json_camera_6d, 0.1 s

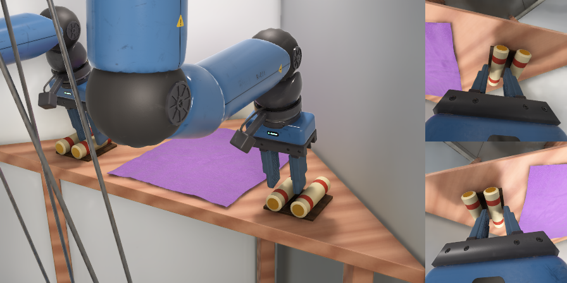R 117 62 986, 15 81 56, -86 -18 48, 34. L -230 -14 1190, 16 81 57, -85 -18 50, 34. Base. Camera 1243, -3 -92 -39
{"right": {"position": [0.117, 0.062, 0.986], "rotation": [-0.493, 0.556, -0.669, -0.857, -0.177, 0.484], "gripper": 0.034}, "left": {"position": [-0.230, -0.014, 1.190], "rotation": [-0.507, 0.557, -0.657, -0.847, -0.184, 0.498], "gripper": 0.034}, "base": [0.000, 0.000, 0.000]}

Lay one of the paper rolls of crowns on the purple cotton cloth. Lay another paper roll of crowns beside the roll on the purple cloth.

{"right": {"position": [0.117, 0.071, 0.991], "rotation": [-0.492, 0.558, -0.668, -0.857, -0.177, 0.484], "gripper": 0.034}, "left": {"position": [-0.229, -0.004, 1.193], "rotation": [-0.507, 0.558, -0.657, -0.847, -0.184, 0.499], "gripper": 0.034}, "base": [0.000, 0.000, 0.000]}
